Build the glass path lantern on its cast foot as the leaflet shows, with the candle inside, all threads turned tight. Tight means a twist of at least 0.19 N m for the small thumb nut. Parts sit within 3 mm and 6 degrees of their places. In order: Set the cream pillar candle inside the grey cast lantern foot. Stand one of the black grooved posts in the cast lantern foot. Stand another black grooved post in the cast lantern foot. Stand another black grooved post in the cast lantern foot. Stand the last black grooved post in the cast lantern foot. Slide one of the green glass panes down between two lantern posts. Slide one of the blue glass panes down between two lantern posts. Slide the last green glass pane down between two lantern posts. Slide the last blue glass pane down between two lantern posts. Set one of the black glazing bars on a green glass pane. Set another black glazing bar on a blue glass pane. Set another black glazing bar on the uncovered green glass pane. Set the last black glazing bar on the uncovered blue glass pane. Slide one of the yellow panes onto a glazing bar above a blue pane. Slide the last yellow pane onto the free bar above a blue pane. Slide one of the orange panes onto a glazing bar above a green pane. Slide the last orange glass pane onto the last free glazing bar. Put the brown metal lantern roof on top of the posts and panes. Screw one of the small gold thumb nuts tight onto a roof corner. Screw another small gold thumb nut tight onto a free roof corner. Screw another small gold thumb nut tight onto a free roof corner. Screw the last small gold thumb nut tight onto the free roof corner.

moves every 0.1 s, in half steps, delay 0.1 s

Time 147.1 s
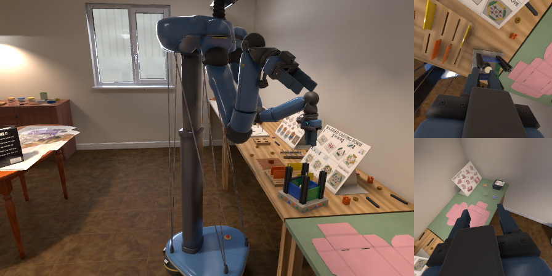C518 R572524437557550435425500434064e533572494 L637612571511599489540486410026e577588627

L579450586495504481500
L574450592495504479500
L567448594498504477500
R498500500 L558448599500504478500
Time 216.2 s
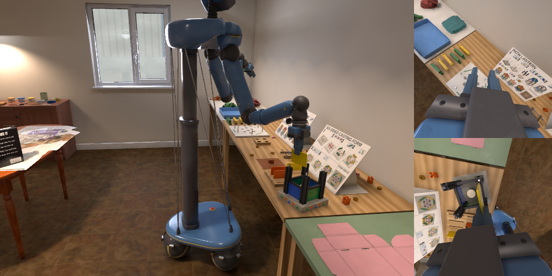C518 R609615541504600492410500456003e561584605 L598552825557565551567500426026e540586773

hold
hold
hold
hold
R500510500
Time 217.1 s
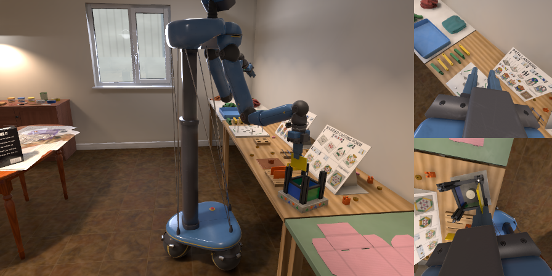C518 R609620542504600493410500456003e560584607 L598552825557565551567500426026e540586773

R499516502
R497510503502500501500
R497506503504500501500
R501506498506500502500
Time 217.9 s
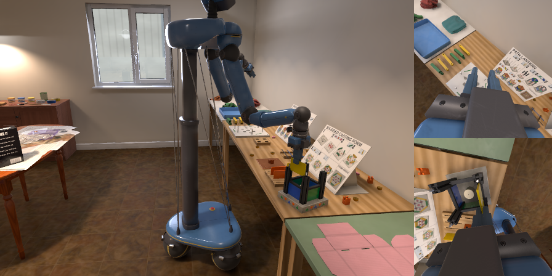C518 R609627541501600499410500456003e561583604 L598552825557565551567500426026e540586773

hold
hold
hold
hold
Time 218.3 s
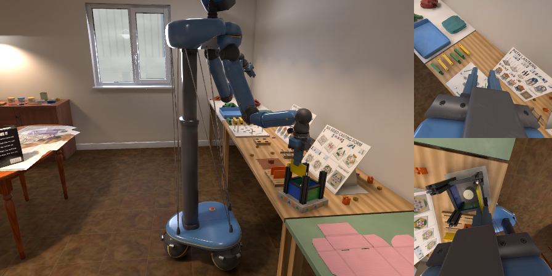C518 R610628541500600501410500456003e562582603 L598552825557565551567500426026e540586773

R500516500
R501534498
R500546500
R500548500
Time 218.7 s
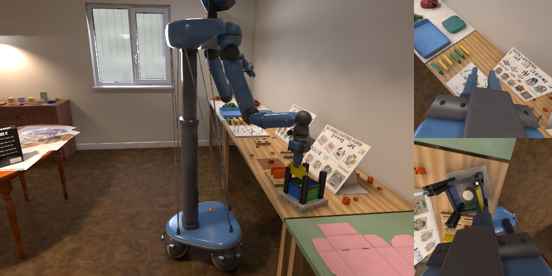C518 R610632541500600501410500456003e561583604 L598552825557565551567500426026e540586773

R499538502
R498522499
R498508499
R500502500
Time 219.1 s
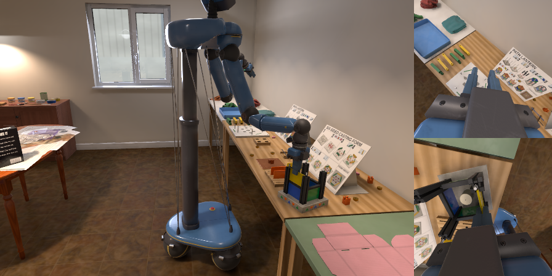C518 R610640541500600501410500456003e561583604 L598552825557565551567500426026e540586773

hold
hold
R500502500500500500523
hold
hold
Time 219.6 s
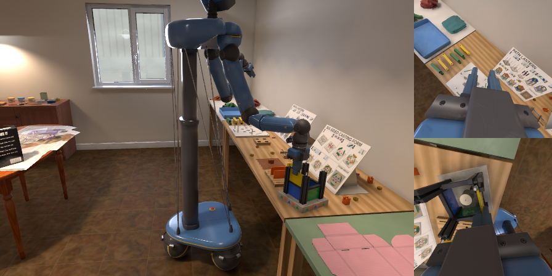C518 R610640541500600500410500456003e561583604 L598552825557565551567500426026e540586773

hold
hold
hold
hold
hold
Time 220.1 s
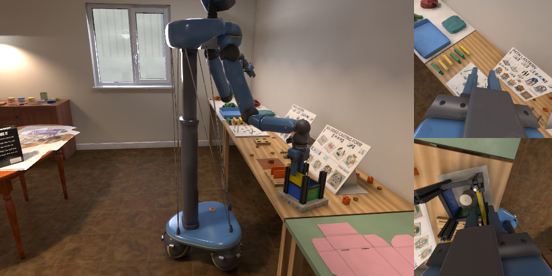C518 R610640541500600500410500456026e561583604 L598552825557565551567500426026e540586773

R500480500
R500460500
R500446500
R501444506500496500500
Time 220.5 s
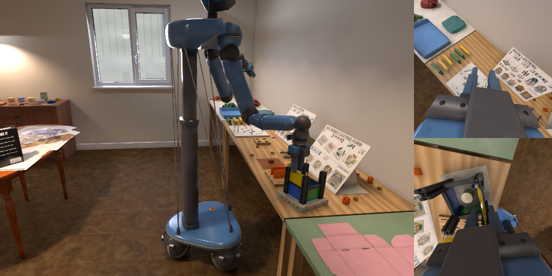C518 R610635541500600500410500456026e561583604 L598552825557565551567500426026e540586773

R505456522500486500500
R513474544502474501500
R521490575502464501500
R531504601500458500500
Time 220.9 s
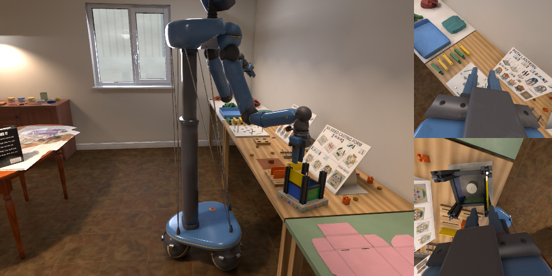C518 R612626548500600500418500443026e561584606 L598552825557565551567500426026e540586773

R535516615500454500500
R534522619500454500500
R532526618500456500500
R534528616501458498500
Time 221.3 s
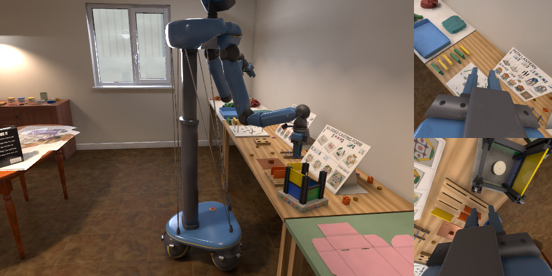C518 R619630574500600500442500418026e558589620 L598552826557565551567500426026e540586773

R535530617501458498500
R534532616500458500500
R535534615500456500500
R533538613503456500500
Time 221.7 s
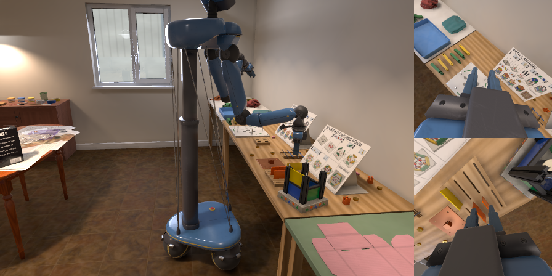C518 R627637600500600499472499404026e555592630 L598552825557565551567500426026e540586773

R531544606503458500500
R529548594501460498500
R522548565501468498500
R510546535500478500500
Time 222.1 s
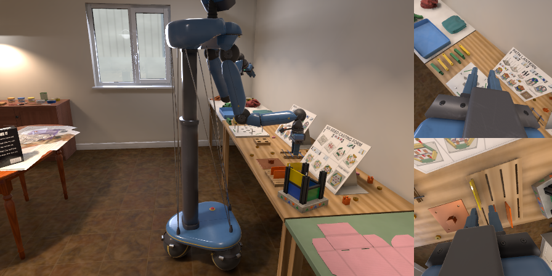C518 R633646620500600500500500400026e555593636 L598552825557565551567500426026e540586773

R505542512500488500500
R502534501
R501518498
hold
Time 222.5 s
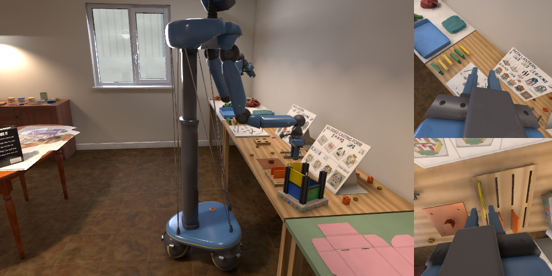C518 R635655625500600500511500401026e556592637 L598552825557565551567500426026e540586773

hold
hold
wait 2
R497510500
R496522502
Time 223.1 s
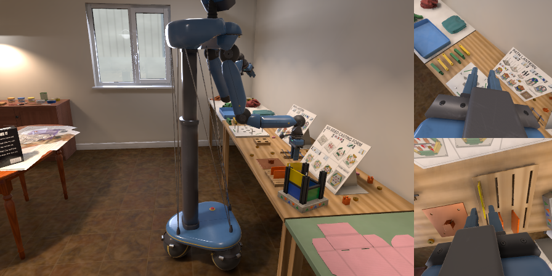C518 R635655625500600500511500401026e556592637 L598552825557565551567500426026e540586773

R496534502
R500540500
R500532500
R500520500
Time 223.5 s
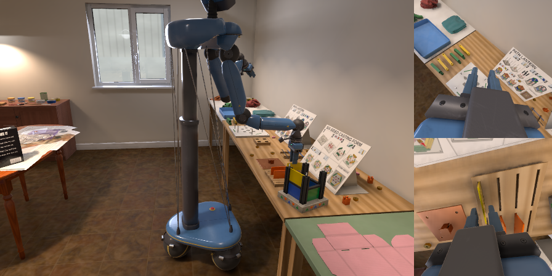C518 R634663625500600500511500401026e556592637 L598552825557565551567500426026e540586773

R500510500
R500502500501500498500
hold
R498500499500500500474
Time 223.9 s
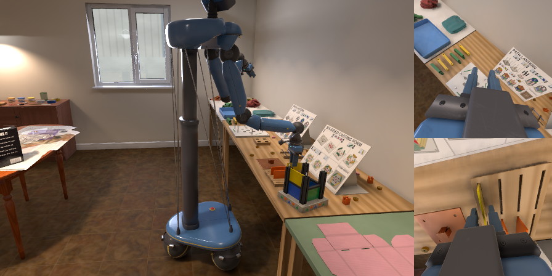C518 R634665625500600500511500401026e556592637 L598552825557565551567500426026e540586773

hold
hold
R500500500
hold
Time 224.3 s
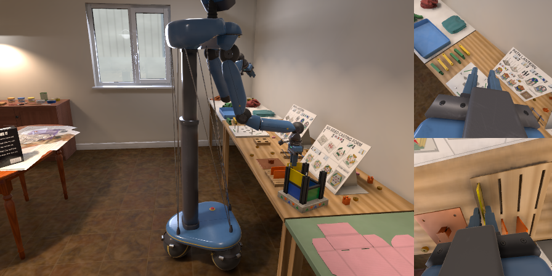C518 R634666625500600500511500401007e556592637 L598552825557565551567500426026e540586773

hold
hold
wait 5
R500482500
R501462498500502500500
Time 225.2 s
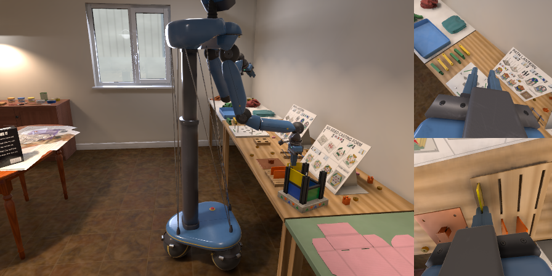C518 R634665625500600500511500401003e556592637 L598552825557565551567500426026e540586773

R500438490501512498500
R498420477501524498500
R498412452500536497500
R500412428500544497500
